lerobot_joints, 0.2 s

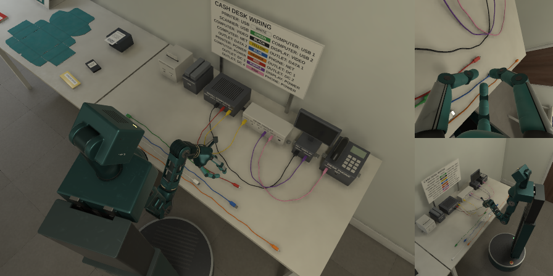R joints 15 1 140 -18 -102 120, 340 -216 109, -13 -73 -67, -91 -18 37, 25, tips 0 -21 152, 18 10 153, -18 10 152. Torso joints 595. Base. Camera -212 -349 1292, 50 17 -85, 28 -96 -3
{"j1.pos": 14.8, "j2.pos": 0.7, "j3.pos": 140.1, "j4.pos": -18.3, "j5.pos": -102.2, "j6.pos": 120.1, "grip.pos": 17, "thumb_x.pos": 0.0, "thumb_y.pos": -20.5, "thumb_z.pos": 152.3, "index_x.pos": 18.1, "index_y.pos": 10.5, "index_z.pos": 152.8, "middle_x.pos": -17.8, "middle_y.pos": 10.3, "middle_z.pos": 152.3, "t1.pos": 594.6, "forward.pos": 0.0, "left.pos": 0.0, "turn_left.pos": 0.0}

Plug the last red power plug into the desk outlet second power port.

{"j1.pos": 14.7, "j2.pos": 0.7, "j3.pos": 140.1, "j4.pos": -18.3, "j5.pos": -102.2, "j6.pos": 120.2, "grip.pos": 17, "thumb_x.pos": 0.0, "thumb_y.pos": -20.7, "thumb_z.pos": 153.1, "index_x.pos": 18.3, "index_y.pos": 10.4, "index_z.pos": 152.7, "middle_x.pos": -17.7, "middle_y.pos": 10.0, "middle_z.pos": 153.0, "t1.pos": 594.6, "forward.pos": 0.0, "left.pos": 0.0, "turn_left.pos": -0.1}
